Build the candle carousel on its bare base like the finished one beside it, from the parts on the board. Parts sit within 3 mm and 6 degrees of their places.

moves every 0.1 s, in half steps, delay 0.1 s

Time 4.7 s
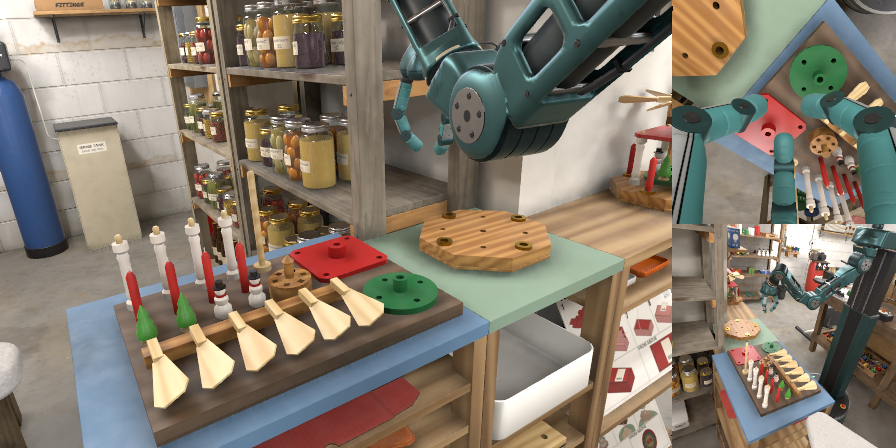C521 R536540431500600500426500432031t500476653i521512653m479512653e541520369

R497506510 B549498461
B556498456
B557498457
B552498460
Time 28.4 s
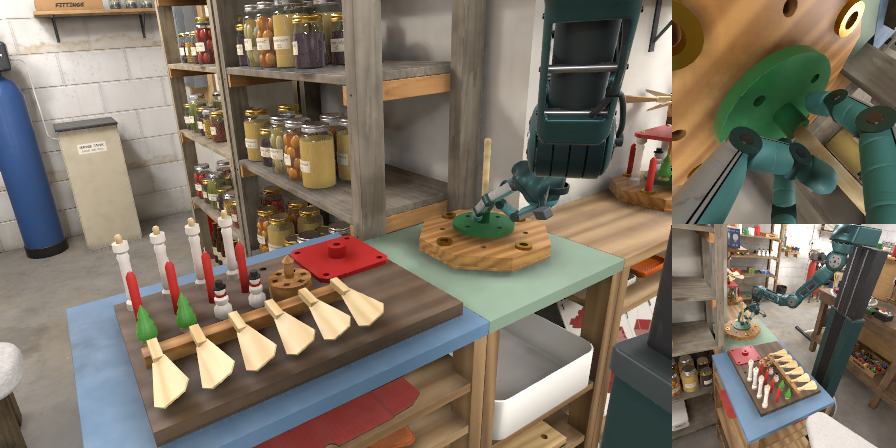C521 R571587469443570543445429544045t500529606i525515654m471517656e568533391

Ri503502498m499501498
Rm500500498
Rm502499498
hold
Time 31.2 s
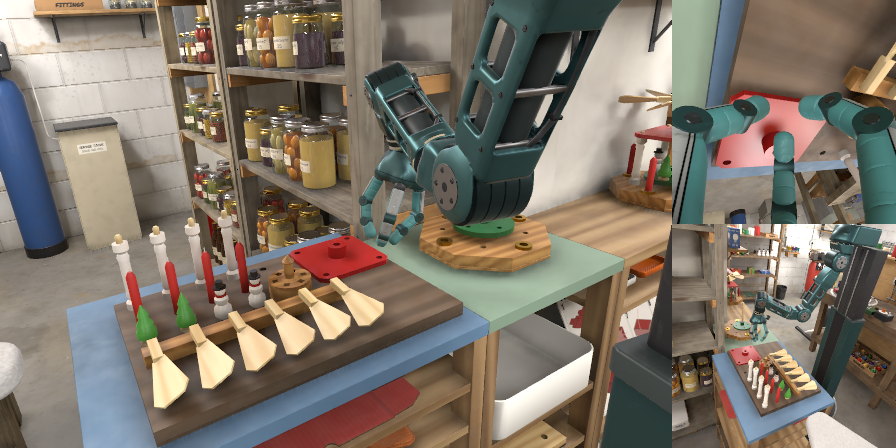C521 R514581438468594489414467461028t500478653i520511652m480511652e539541379

R417486475507466487500
R414484473507466487500
R414482471509468487500
R412480468511468489500
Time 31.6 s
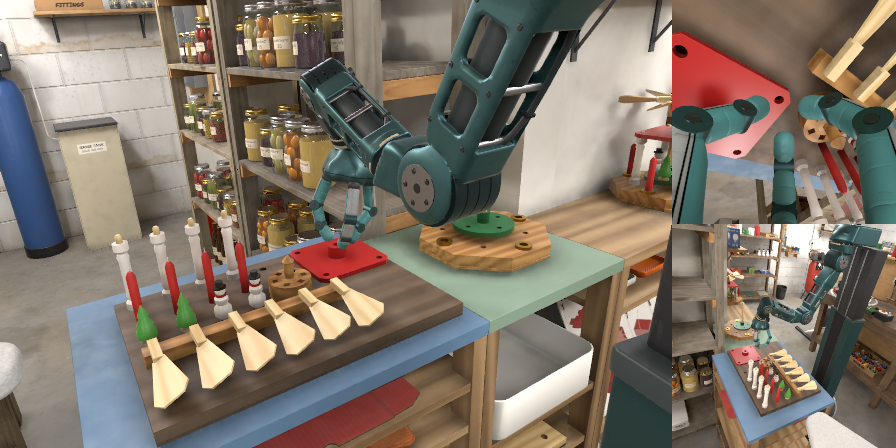C521 R496578432481597488424478439028t500478653i520511652m480511652e530540377

R412480466511468489500
R413486463511466489500
R417492459511466489500
R423502456511468491500
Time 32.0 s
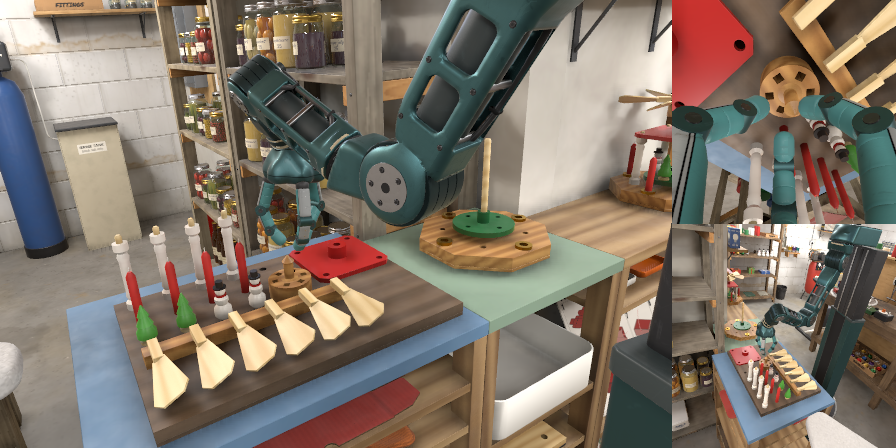C521 R478574425493599493440490421028t500478653i520511652m480511652e519538374

R431512456511472493500
R450524463509478495500
R467532476506486497500
R485536488502492500500
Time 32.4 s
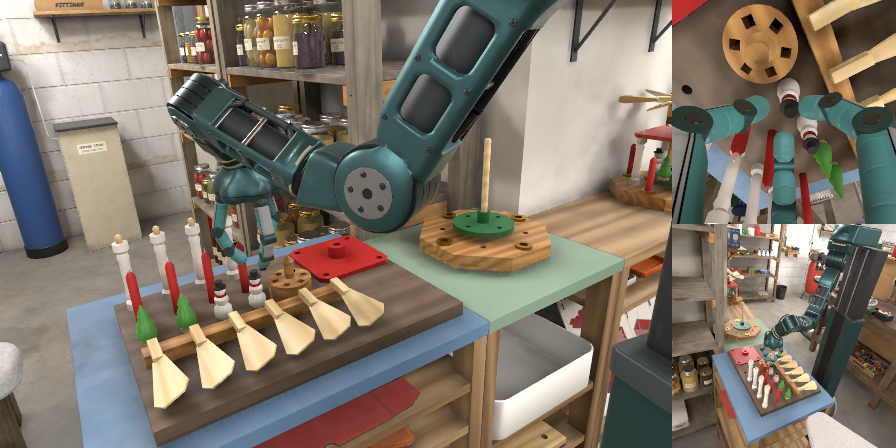C521 R465578416500600500456500410028t500478653i520511652m480511652e512536369

R496534496500498500500
R502524500
hold
hold
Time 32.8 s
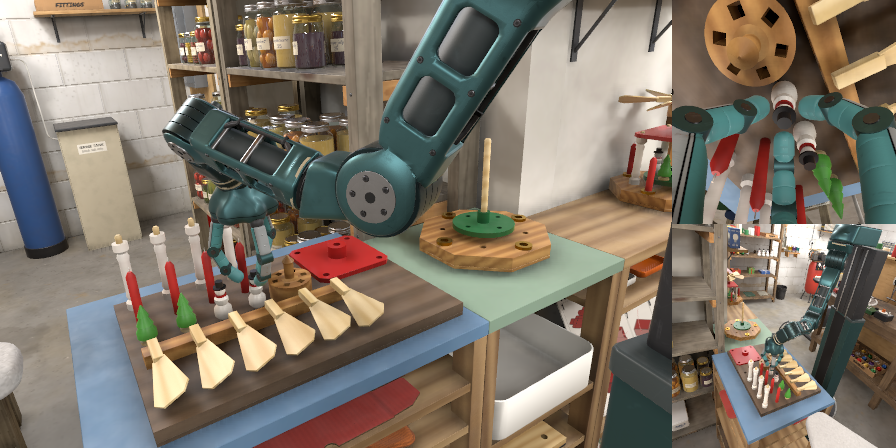C521 R464584415500600500458500409028t500478653i520511652m480511652e512537367

hold
R500502500
R500510500e500512500
R500516500e500518500
R500512500e500514500
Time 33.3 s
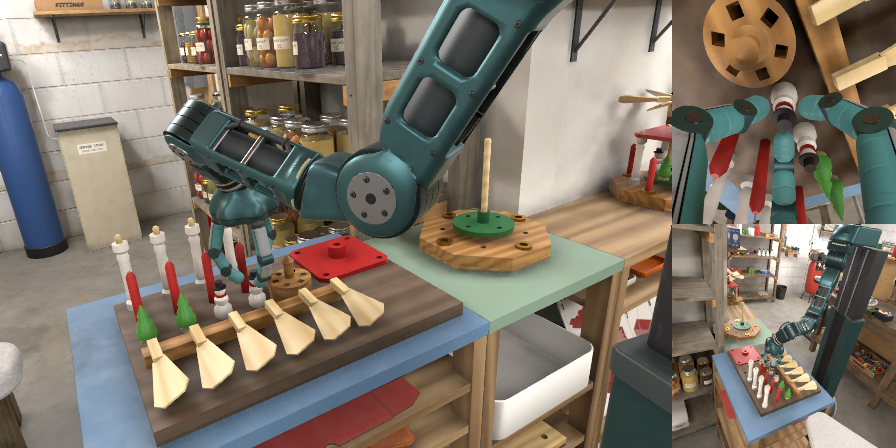C521 R464585415500600500457500409028t500478653i520511652m480511652e513538367

hold
hold
Rt500501500m501499500
Rt500505500i496498500m504497500
hold
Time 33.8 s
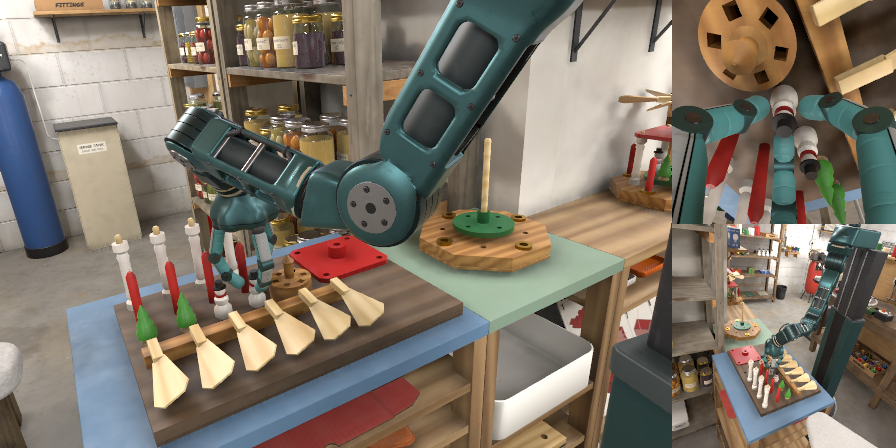C521 R464586415500600500458500409028t500478653i520511652m481511652e513540367

Rt500505500i496498500m504497500
Rt500505500i496498500m505497500
Rt500505500i496498500
Rt500505500i496498500m505497500
